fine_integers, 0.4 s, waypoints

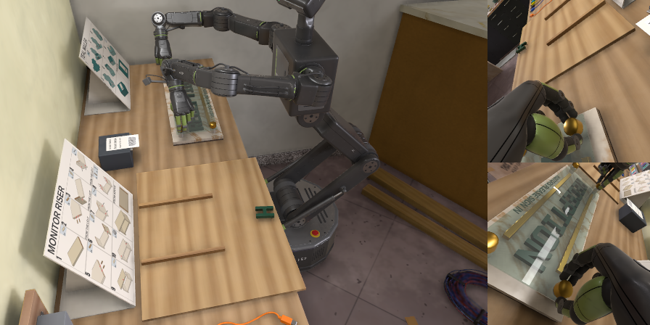R 521 -410 66, 0 0 -100, -1 100 0, 22, tips 15 28 124, 24 65 125, 7 65 126, -10 40 66, -21 39 60. L 515 61 65, 1 0 -100, 18 -98 0, 22, tips 16 -28 125, 24 -65 125, 6 -65 126, -10 -40 66, -22 -39 60. Base. Camera 559 1370 984, -17 -74 -65, -98 21 1
52136,-41038,6584,140,-31395,40,2236,1486,2756,12417,2417,6482,12547,675,6502,12565,-991,4042,6578,-2147,3891,5968,51468,6088,6482,31260,2769,87,2177,1563,-2830,12460,2371,-6505,12494,618,-6509,12583,-966,-4009,6569,-2152,-3876,5958,0,0,0

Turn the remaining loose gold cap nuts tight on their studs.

52040,-41074,6515,-11275,-29305,59,375,1782,5128,11601,2204,5354,12139,552,5369,12035,-989,4043,6151,-2043,3991,5546,51375,6167,6488,30159,-8617,149,319,1740,-5218,11596,2235,-5519,12152,618,-5479,12008,-962,-4011,6092,-2044,-4031,5479,7,-1,0
